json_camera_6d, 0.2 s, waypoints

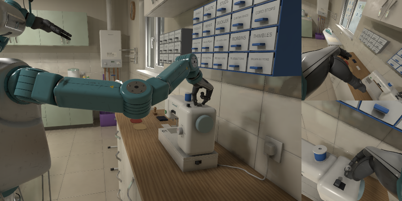R 219 9 917, -7 85 53, 97 -7 24, 12, tips 16 28 124, 16 65 125, 7 44 67. L -419 -321 998, 88 47 4, -2 13 -99, 96, tips 15 12 123, 21 -106 124, 4 -106 125. Camera 503, 0 -98 -21
{"right": {"position": [0.219, 0.009, 0.917], "rotation": [-0.239, -0.529, 0.814, 0.969, -0.074, 0.237], "gripper": 0.012, "thumb": [0.016, 0.028, 0.124], "index": [0.016, 0.065, 0.125], "middle": [0.007, 0.044, 0.067]}, "left": {"position": [-0.419, -0.321, 0.998], "rotation": [0.470, -0.874, -0.125, -0.020, 0.131, -0.991], "gripper": 0.096, "thumb": [0.015, 0.012, 0.123], "index": [0.021, -0.106, 0.124], "middle": [0.004, -0.106, 0.125]}}

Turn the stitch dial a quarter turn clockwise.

{"right": {"position": [0.219, -0.006, 0.914], "rotation": [-0.234, -0.529, 0.816, 0.970, -0.069, 0.233], "gripper": 0.028, "thumb": [0.015, 0.016, 0.124], "index": [0.015, 0.077, 0.125], "middle": [0.007, 0.044, 0.072]}, "left": {"position": [-0.419, -0.321, 0.998], "rotation": [0.471, -0.873, -0.125, -0.020, 0.131, -0.991], "gripper": 0.096, "thumb": [0.015, 0.012, 0.123], "index": [0.021, -0.106, 0.124], "middle": [0.004, -0.106, 0.125]}}
